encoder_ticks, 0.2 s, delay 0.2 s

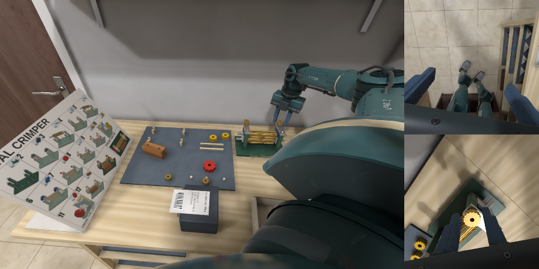R joints 68 85 -85 53 -80 75 48, 328 -711 130, 1 1 -100, -99 -15 -1, 33. L joints 103 77 -89 121 -80 100 -105, 360 329 298, 0 0 -100, 49 -87 0, 110. Torso joints 503. Base. Head -42 41. Camera 92 -56 589, 56 -51 -66, -67 -74 0
2822,3015,1078,2650,1132,2902,2595,33,3222,2919,1037,3427,1137,3188,852,110,503,0,0,2048,1570,2514

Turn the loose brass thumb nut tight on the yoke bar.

2796,3015,1108,2650,1127,2905,1965,33,3222,2919,1037,3427,1137,3188,852,110,503,0,0,2048,1570,2514
